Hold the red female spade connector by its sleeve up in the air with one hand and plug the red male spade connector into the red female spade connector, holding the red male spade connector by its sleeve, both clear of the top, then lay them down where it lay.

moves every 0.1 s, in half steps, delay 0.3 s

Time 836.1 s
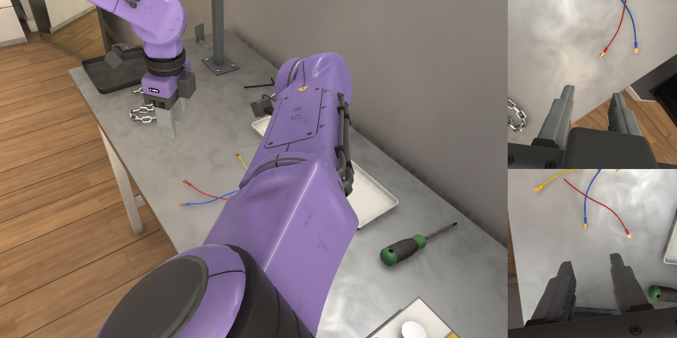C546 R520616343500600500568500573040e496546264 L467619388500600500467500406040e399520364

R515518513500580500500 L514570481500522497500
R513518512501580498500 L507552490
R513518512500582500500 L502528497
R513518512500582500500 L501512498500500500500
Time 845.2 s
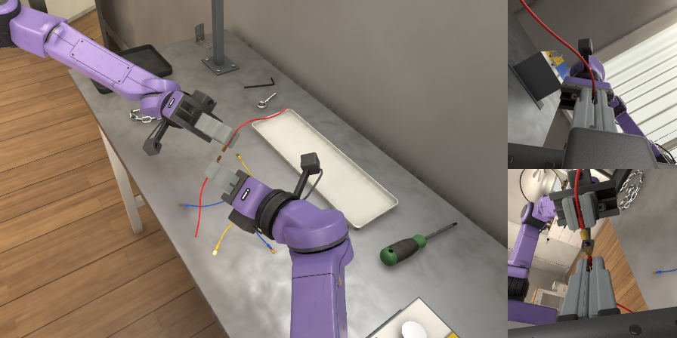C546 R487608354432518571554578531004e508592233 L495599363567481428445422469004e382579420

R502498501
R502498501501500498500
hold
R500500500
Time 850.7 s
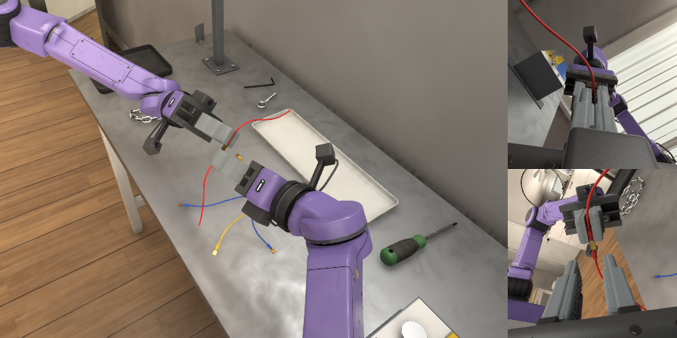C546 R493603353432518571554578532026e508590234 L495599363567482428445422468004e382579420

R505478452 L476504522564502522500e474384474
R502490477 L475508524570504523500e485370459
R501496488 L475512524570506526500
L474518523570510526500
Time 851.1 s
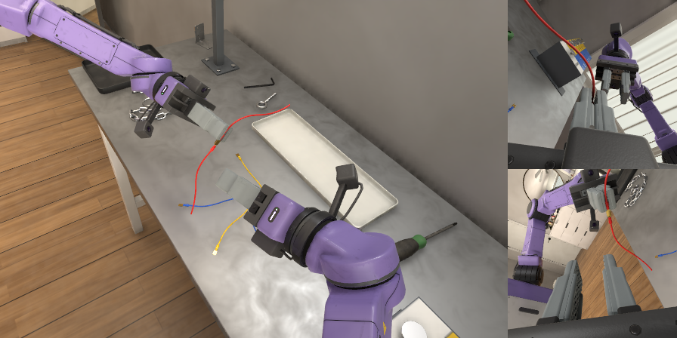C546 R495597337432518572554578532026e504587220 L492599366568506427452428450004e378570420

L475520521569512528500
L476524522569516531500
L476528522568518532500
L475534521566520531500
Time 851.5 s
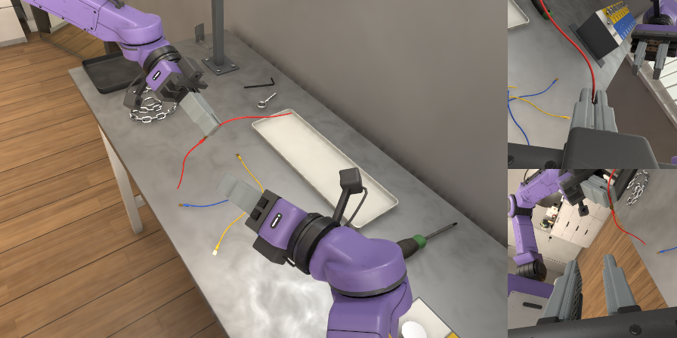C546 R496596335432518571554578532026e503587217 L487601370561544434458447426004e376548412

L475538521565522533500
L473542520561524535500
L475548521560526536500
L473556520558528540500
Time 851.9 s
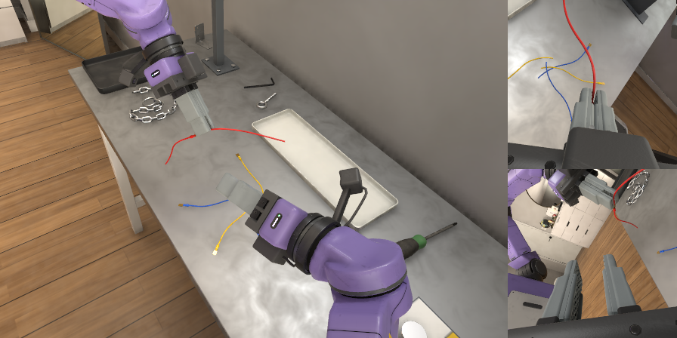C546 R496596335432518571554578532026e503587218 L483606373545576452457472414004e381531397

L475566521555528540500
L474580518549526538500
L475594517542524533500
L478606516528516523500
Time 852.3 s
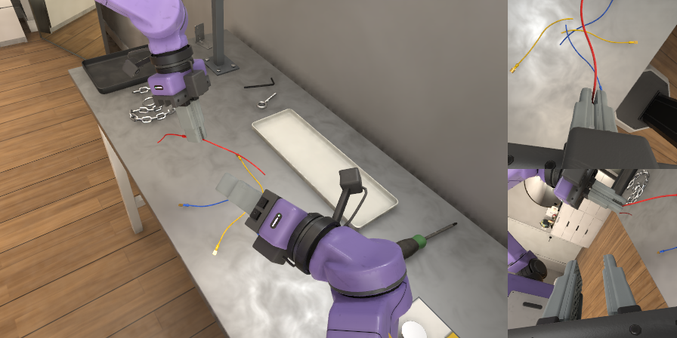C546 R496596335432518571554578532026e503587218 L479614377520595478447492415004e392523381

L482612514
L489606509505502504500
L491594506
L496576502
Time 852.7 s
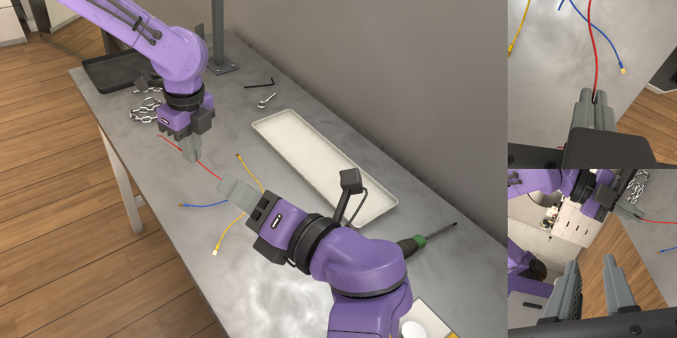C546 R496596335432518571554578532026e503587218 L475630380500600499438500422004e406526370

L498560499e528526498
L501542498
L500526500
L500512500
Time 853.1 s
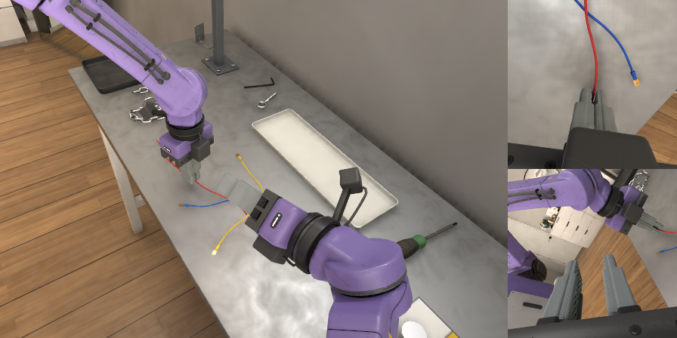C546 R496596335432518571554578532026e503587218 L473646381500600500437500422004e414532371

hold
hold
hold
L500500500500500500511
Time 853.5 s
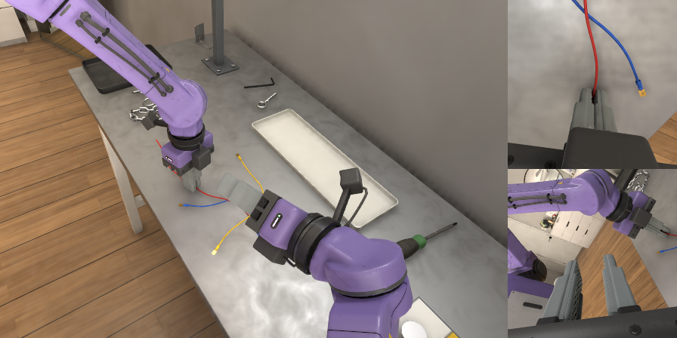C546 R496596335432518571554578532026e503587217 L474651381500600500437500422004e417535371

hold
hold
hold
L498494499
L498484499
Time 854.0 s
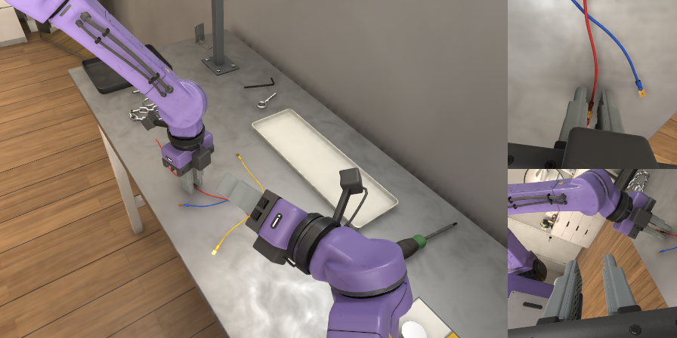C546 R496596335432518571554578532026e503587218 L474651381500600500437500422015e417535371

L494462501
L490438503
L480414507500500500515
L465398514
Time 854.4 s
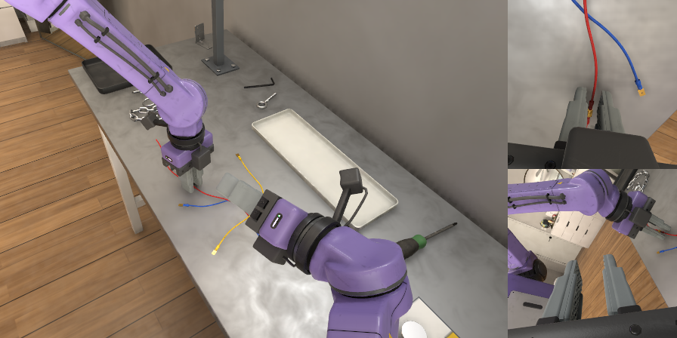C546 R496596335432518571554578532026e503587218 L473650381500600500437500422015e416534371

L455398517
L455410517
L463432513
L476452510
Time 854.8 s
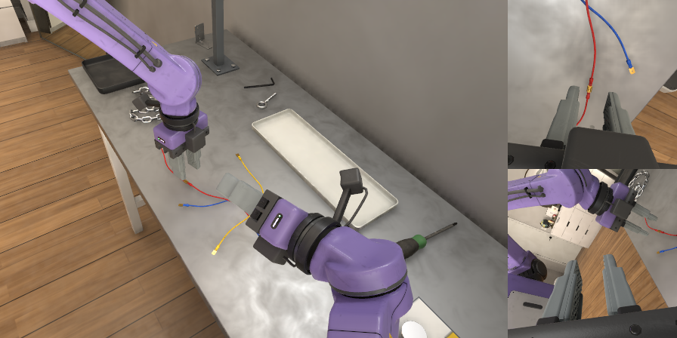C546 R496596335432518571554578532026e503587218 L471637382500600501437501422030e408527370

R502500501 L486472505
hold
hold
hold
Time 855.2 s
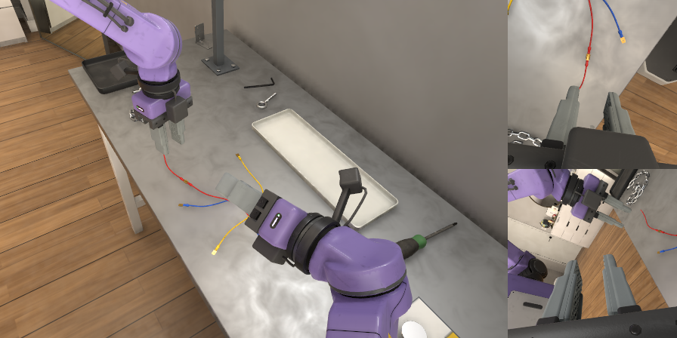C546 R496596335432518571554578532026e503587218 L464624385501600500437501422030e397521369

hold
hold
hold
hold
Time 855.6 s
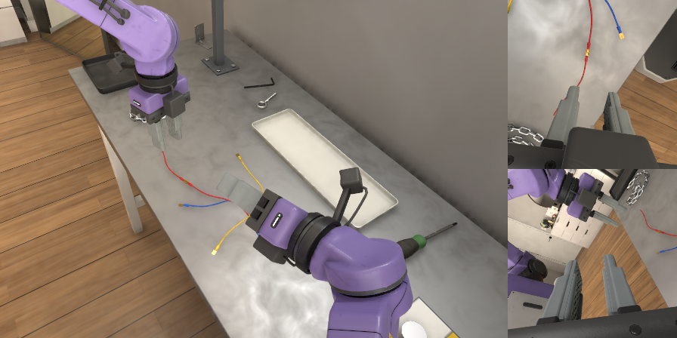C546 R496596335432518571554578532026e503587218 L463622385500600500437500422030e395520369

hold
hold
hold
hold
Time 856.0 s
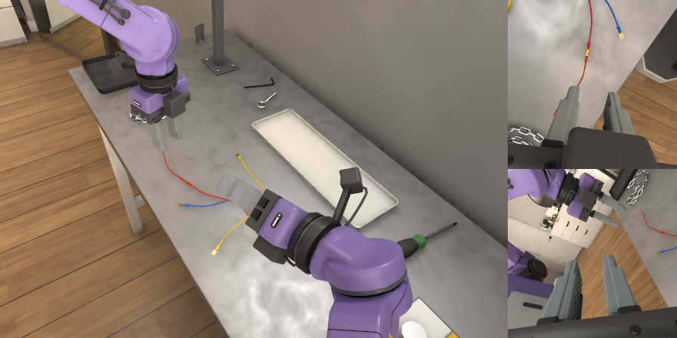C546 R496596335432518571554578532026e503587218 L463622385500600500437500422030e396520369

hold
hold
hold
hold
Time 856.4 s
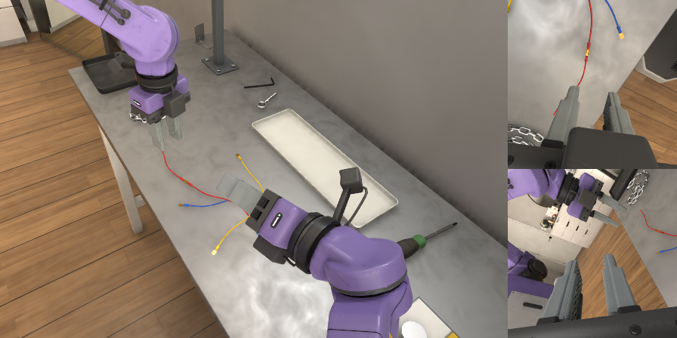C546 R496596335432518571554578532026e503587218 L463622385500600500437500422030e396520369

done
